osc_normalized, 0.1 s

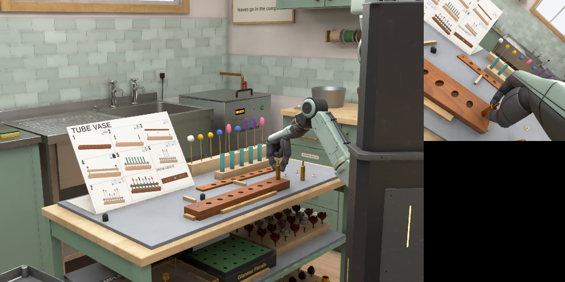R 419 247 94, 4 4 -100, 71 70 5, 3, tips 18 40 149, 22 70 150, 8 54 84, -14 50 74. Base. Camera -1382 484 592, 98 0 -22, 0 -100 -1

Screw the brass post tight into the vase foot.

[0.000, 0.000, 0.000, 0.000, 0.000, 0.000, 1.00, -0.030, -0.107, 0.025, -0.016, 0.099, 0.030, 0.000, 0.000, 0.000, 0.000, 0.000, 0.000, 0.000, 0.000, 0.000]
